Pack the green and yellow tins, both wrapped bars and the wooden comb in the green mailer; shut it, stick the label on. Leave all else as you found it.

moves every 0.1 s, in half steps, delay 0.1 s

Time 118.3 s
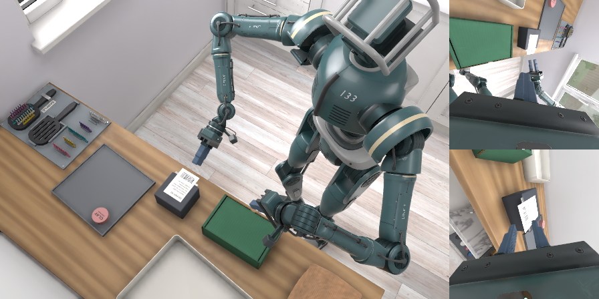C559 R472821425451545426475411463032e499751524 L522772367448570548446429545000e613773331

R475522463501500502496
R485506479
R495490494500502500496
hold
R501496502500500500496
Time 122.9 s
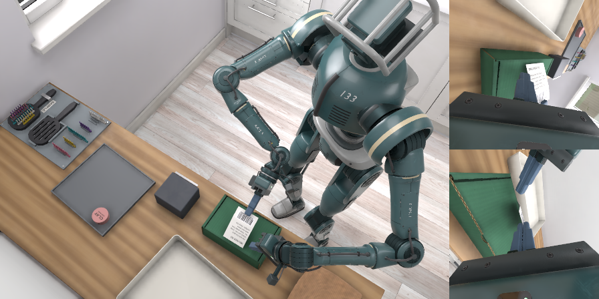C559 R519811375452546425475411462000e502755469 L522819352444574536437433540000e628784339

R508542516 L458504527
R508540516e507520502 L458506527498500501500
R507536512 L461510525
R506530508 L464514522
R504518505 L471522516
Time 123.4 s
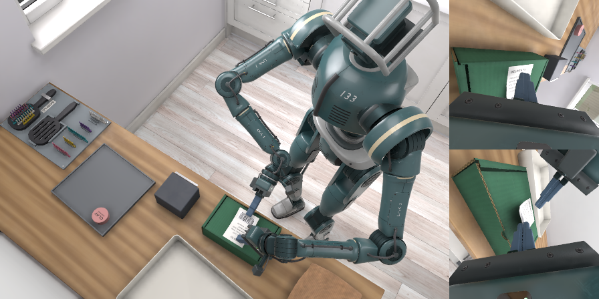C559 R520822378451545425476411462000e504762470 L512822359443574536438433540000e617788343

L480528511
R500500500 L489526506
L497520503
L501514502
hold
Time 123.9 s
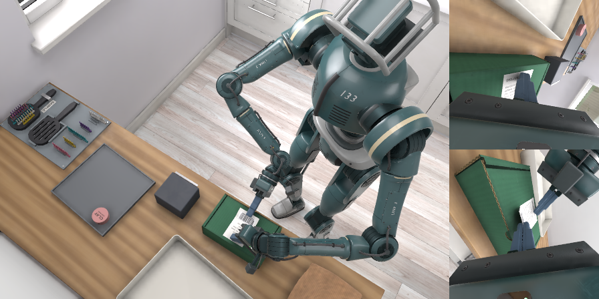C559 R520822379451545425476411462000e505762470 L509826360443574536438432540000e614790345

L501514502
hold
R502498499500500500510
R502496499 L501510502
R503492500 L501508502
R503494500
hold
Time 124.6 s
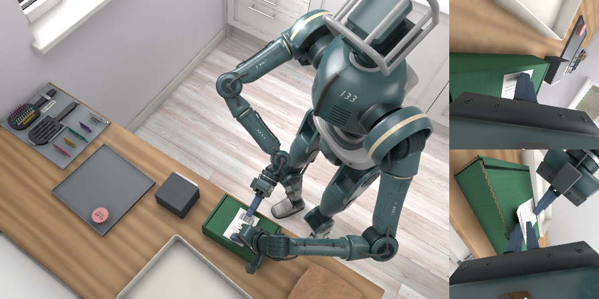C559 R521821378451545425476411462010e504762470 L509826360443574536438432540000e614790345

hold
hold
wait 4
R497500500
hold
hold
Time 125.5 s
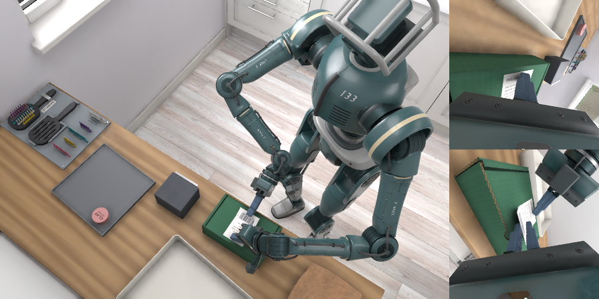C559 R521821379451545425476411462010e504762470 L509826360443574536438432540000e614790345

R499502498
hold
R501500502
R512498518
R520494530502500499490 L502506499
R505484512508500494500 L503498497
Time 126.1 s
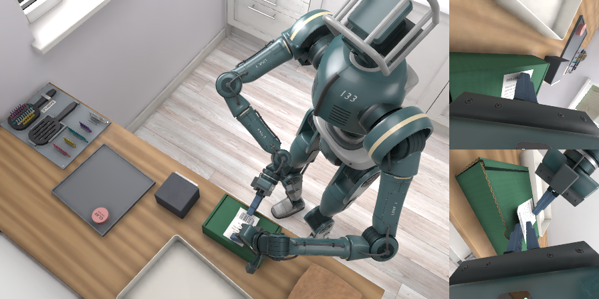C559 R523821381451545425476411462010e504762472 L509826360443574536438432540000e614790345

R481474477515500490500 L508488494
R465484451523500487500e493446469 L523490481
R459504441527500483500e503450456 L537500472
R455520433526500484500e513466453 L526512478
R458530436520500486500e522484454 L509516492
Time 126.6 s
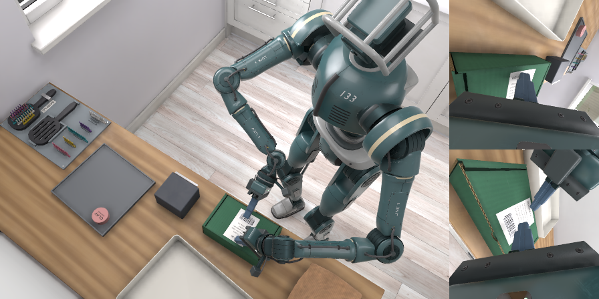C559 R516819372458563435466422447000e504752464 L514825356443574536438433540000e620788343

R471532459e519500469 L500514500
R488530482503500497500e513512484
R497520497
hold
hold
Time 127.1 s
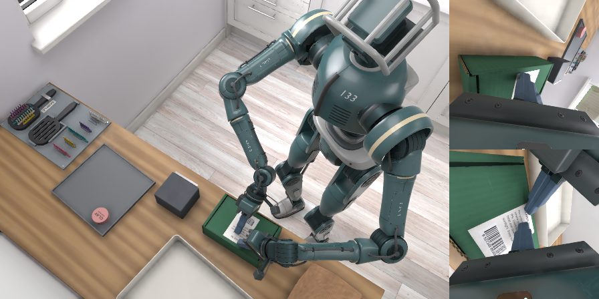C559 R511824364461569439463427442000e506752459 L514826356443574535438432540000e620788343

R512508518
R525508537
R534508550
R533508553
R532508551 L499510496
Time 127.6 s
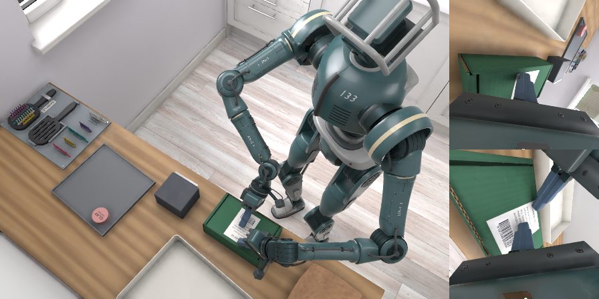C559 R516824373460568439463427443000e504753464 L514826356443574536438432540000e620789343

R524504542
R488490502
R450474458e499466483
R427478430
R426492426
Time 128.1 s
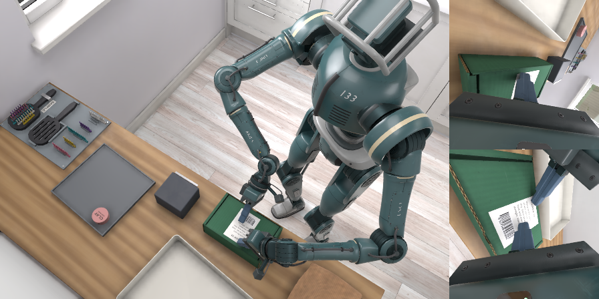C559 R510820369461569439462428442000e503749463 L514826356443574536438432540000e620789343

R443508443
R466516465
R487522487
R503520503
R515512524
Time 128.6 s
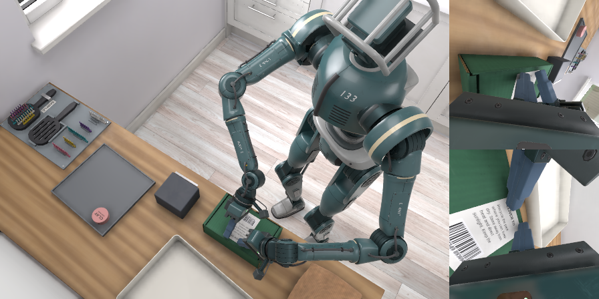C559 R502823361461569439463427442000e506751459 L514826356443574536438432540000e620789343

R528510544
R533510553e483500530
R533510553
R533510556
R535510554
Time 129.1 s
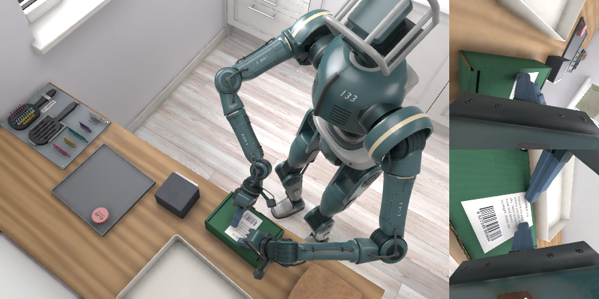C559 R509824373460568438463426443000e502752466 L514826357443573537438432540000e620789343

R535508554
R532506541 L501508494
R518490488 L502498493
R507474430e521478444 L510490490
R502480395e538484420 L532490476
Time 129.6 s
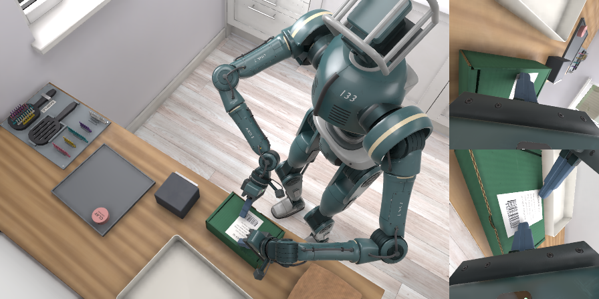C559 R515822373461569439462427442000e503752465 L515825355443574536438433540000e621788342

R502502402e545504426 L552500465
R504518442 L539512478
R506522485 L514518491
R515516521 L500514500
R524508542
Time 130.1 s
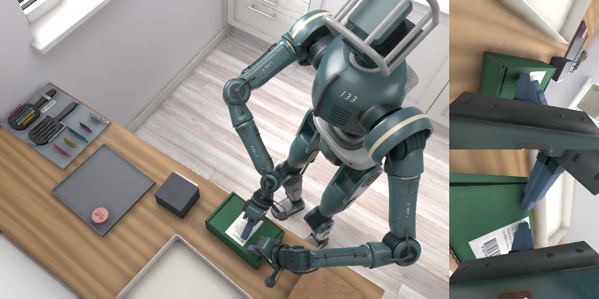C559 R517824361461569439463427442000e509754455 L523826351443574536438432540000e628786341

R532508551
R533508553
R533508553
R531508550e490500519
R521506535
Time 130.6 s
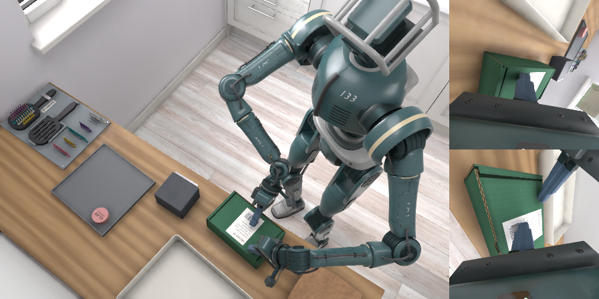C559 R525824373460568438463427443000e506755461 L523826351443574537438432540000e628786341

hold
hold
hold
R498466520502500499540 L512468480499500498540
R495428541502500499540 L524430462499500498540
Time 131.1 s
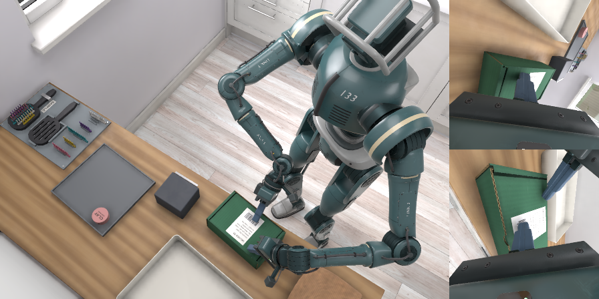C559 R526822377461569439463428442003e504753463 L524824349443574536438433540000e629785340

R489416559502500499540 L536414450499500498540
R486424571500500500540e463440556 L546424439499500498540
R484430578500502500540 L549432431500500500540
R485438577500502500540 L547440435500500500540
R491460552500500500540 L530462457500500500540
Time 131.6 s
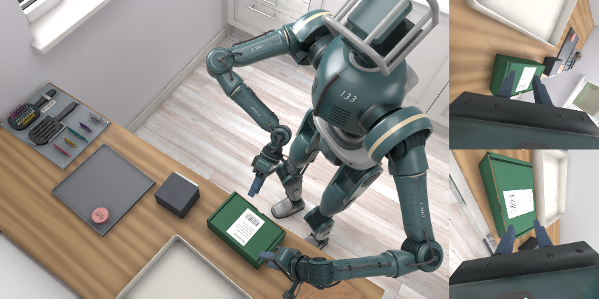C559 R523802395461569439462428442048e495739479 L535803333443574536438433540045e638772332

R497486518500500500540 L511486485500500500540
R498500501500500500540 L500502497502500499540
R499502498500500500540 L499502498500500500540
R500500500500500500535 L498500501500500500538
R500500500
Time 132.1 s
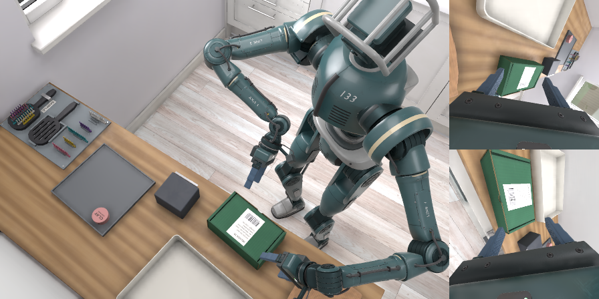C559 R522800397461569439462428442093e495738481 L536802331443574536438433540090e639770331

hold
L500502500
L500502500
L500504500
hold
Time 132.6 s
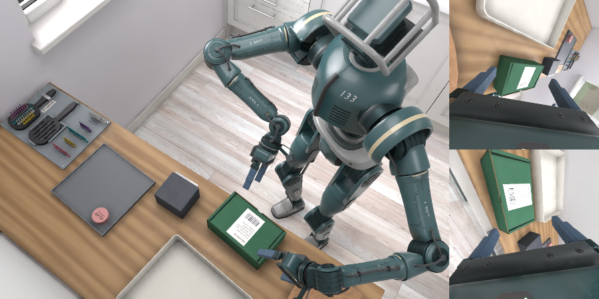C559 R522800397461569439462428442110e495738481 L536802331444574536437433540110e639770331

hold
hold
hold
hold
hold
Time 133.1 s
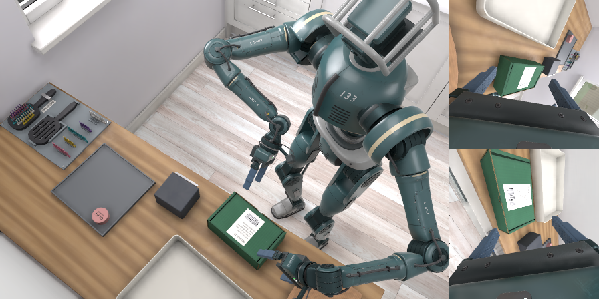C559 R522800397461569439462428442110e495738481 L536802331444574536437433540110e639770331

hold
hold
hold
hold
hold
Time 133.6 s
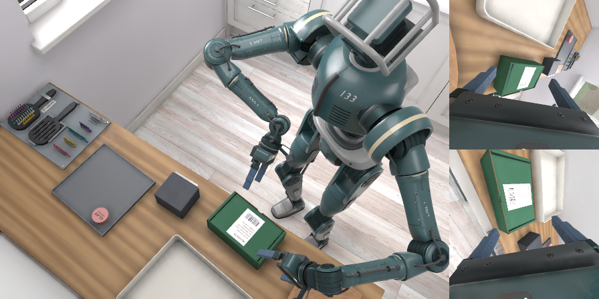C559 R522800397461569439462428442110e495738481 L536802331444574536437433540110e639770331

done
